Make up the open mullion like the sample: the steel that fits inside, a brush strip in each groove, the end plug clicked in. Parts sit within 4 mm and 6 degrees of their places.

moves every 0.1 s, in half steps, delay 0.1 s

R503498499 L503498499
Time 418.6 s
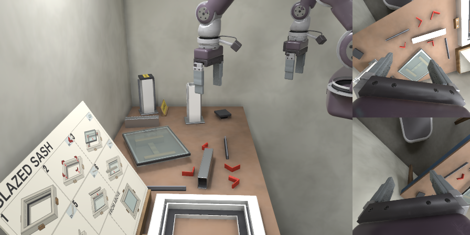C522 R610585556500600500438500422094e643467541 L525580508499600500438499422094e571477480

R503494499 L503494499
R503482499e500482500 L503480499e500484500
R503464499e497466501 L503464499e500466500
R503452499e500456500 L503452499e500456500
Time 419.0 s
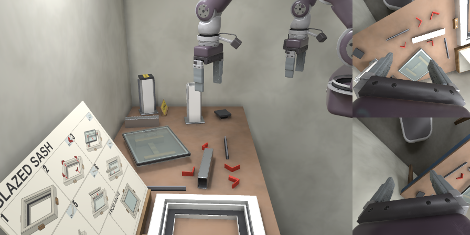C522 R610583556500600500437500422094e643466541 L525578508500600500438500422094e571476480

R503448499e505456498 L503448499e503454499
R502452501e503458499 L503452499e500458500
R503460499e497460501 L503458499e499460502
R503460499e497460501 L502458501e499460502
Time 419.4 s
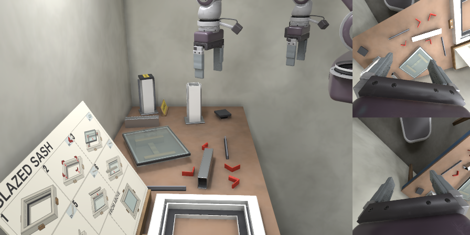C522 R610571556500600500437500422094e644456541 L526566508500600500438500422094e572466480

R503460499e497460501 L502460501e499460502
R503468499e492464505 L503468499e495464502
R503482499e490478505 L503482499e495478502
hold
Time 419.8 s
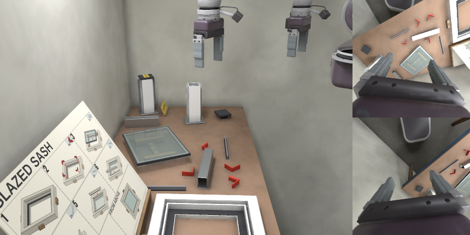C522 R610563556500600500437500422094e643447541 L525559508499600500438499422094e571457480

hold
hold
R503498499
hold
B504501499
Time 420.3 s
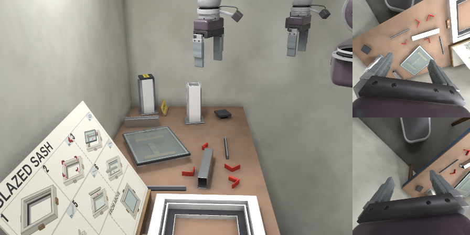C522 R610564556500600500437500422094e643446541 L525559508500600500438500422094e571456480

B513505497
B523508495
B533511493
B542515491
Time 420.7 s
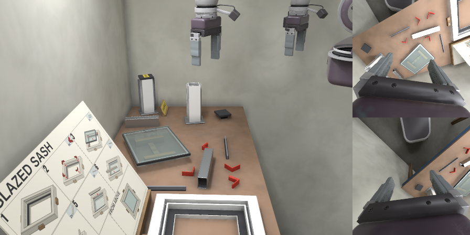C522 R607563558499600500437500422094e638446543 L522558511499600500437499422094e566456483

B549518490
B554519489
B557519488
B559520487
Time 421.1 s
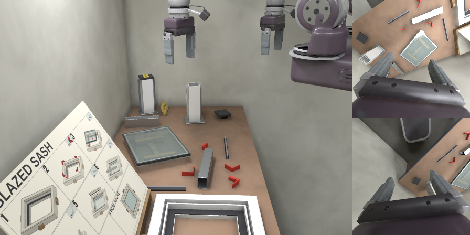C522 R590564566500600500435500424094e619446551 L504559521499600500435499424094e545456493

B558520487
B555519488
B550517489
B543515491
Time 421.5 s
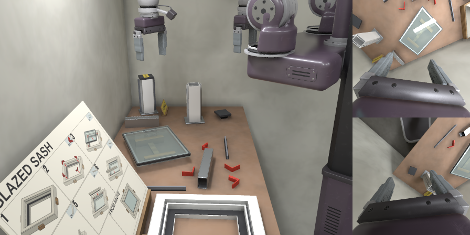C522 R565564579500600500432500427094e596446562 L476559538500600500432500427094e520456507

B536513493
B527510494
B517506496
hold
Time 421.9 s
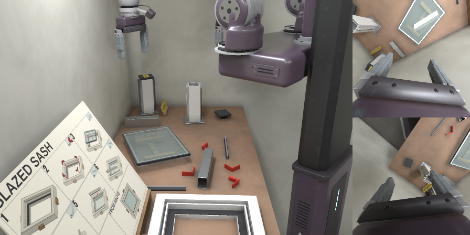C522 R551564587500600500430500429094e582446569 L461559548500600500430500429094e505456515

hold
hold
hold
hold
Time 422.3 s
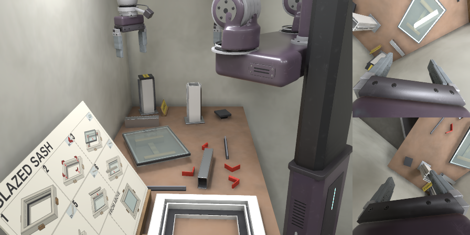C522 R550563588500600500430500429094e581446569 L461558549499600500430499429094e503456516

L495502502
hold
hold
hold
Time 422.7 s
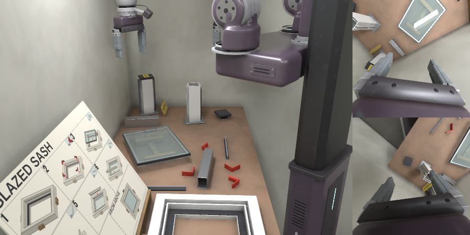C522 R549564588500600500430500429094e581446570 L460559549500600500430500429094e503456517

R503496497497506501460 L505518508500492500460
R497494497493512502460 L505544521500482500460
R492492499489518502460 L506570536500474500464
R493488497485524501460 L507588545500466500500
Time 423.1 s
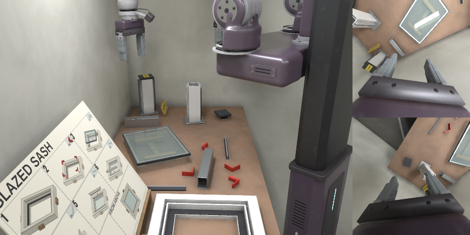C522 R550563588499600498426498432058e581446570 L461564551500600500435500424058e501459519

R493486495482528502460 L508596548502462501500
R493488495482528502481 L510594547501462503500
R494486493482530502500 L512596547501462503500
R494486493482530502500 L510596547502462501500
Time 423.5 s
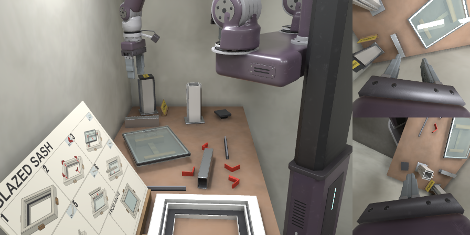C522 R547561587497599487416490447000e582446572 L462582560500600499454499411053e495474531

R491486495484528503500 L508596548502462501500
R489486496484528503500 L507596550502462501500
R491486495482528502500 L508598548502462501500
R493488495482526502500 L507592543504466501500
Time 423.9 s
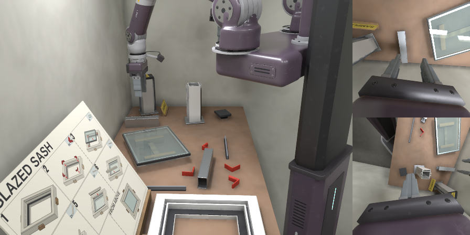C522 R545558586490596474406483472000e583447575 L464606573501600499485499401053e493494541

R495490496486522503500 L506576530503476503500
R495492496492514504500 L504554517501486503500
R500494496496506500500 L502526505
L502508501
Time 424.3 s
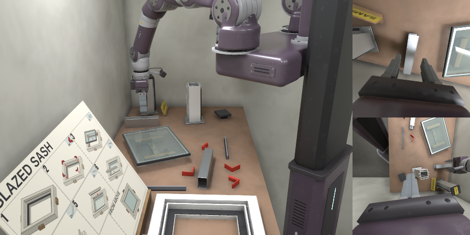C522 R543556586484593467403479489000e584447576 L465624580500600499504499400053e493512546

hold
L501498498502500501500
hold
hold
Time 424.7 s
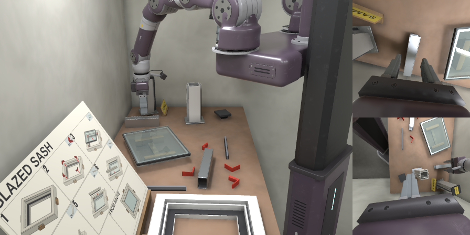C522 R543555586484593466403479490000e584447577 L465625580500600500505500400053e493513546

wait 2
R501498496 L501496498
R504498495
R503498497
hold
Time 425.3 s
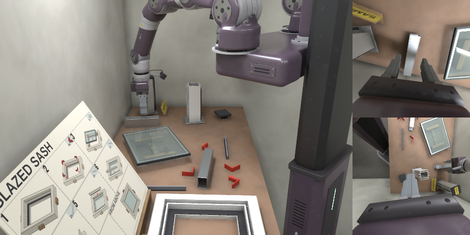C522 R544555585484593466403479490000e584447576 L465625580500600500505500400053e493513546

hold
L501506498
L501516498
L499528497
L499538497
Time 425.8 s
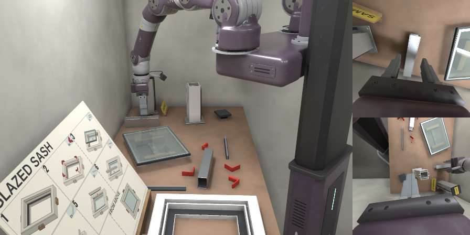C522 R544555585484593466403479490000e584447576 L465626580500600500505500400053e493514546

L500540500
L501536498
L501526498
L501516498
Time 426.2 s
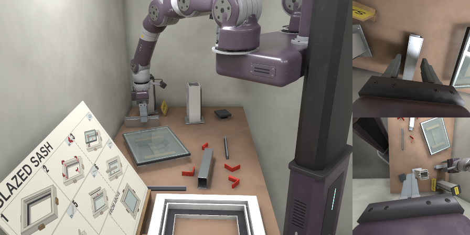C522 R543555585484593466403479490000e584447576 L464635580500600500505500400053e493523546

hold
hold
hold
L503498499500500500460
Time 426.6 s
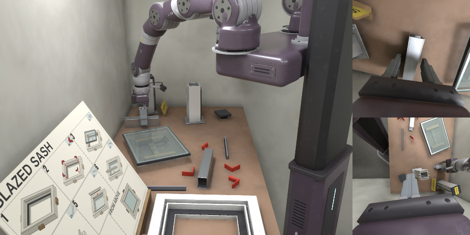C522 R544555585484593466403479490000e584447576 L464637580500600500505500400053e493526546

L503498499500500500460
L501498498500500500460
L501498498500500500472
hold
